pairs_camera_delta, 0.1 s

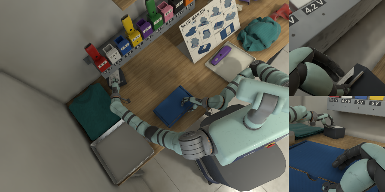R 252 72 1207, -47 58 67, -67 -72 15, 35, tips 14 21 103, 18 66 105, 3 72 104. L -180 -92 1348, 2 -41 91, 25 89 39, 15, tips 13 -26 104, 18 -53 105, 4 -53 105. Base. Camera 1268, -19 -34 -92

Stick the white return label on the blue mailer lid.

R: position x=+0 y=+0 z=+1 rotation rx=+0.0 ry=+0.1 rz=+0.0 grip=-1 thumb thumb_x=+0 thumb_y=+1 thumb_z=+0 index index_x=+0 index_y=+0 index_z=+0 middle middle_x=-1 middle_y=-2 middle_z=+0 | L: position x=+0 y=+0 z=-1 grip=-15 thumb thumb_x=+0 thumb_y=-7 thumb_z=-2 index index_x=+0 index_y=+2 index_z=-1 middle middle_x=+0 middle_y=+1 middle_z=-1 | base forward=+0 left=+0 turn_left=+0.0
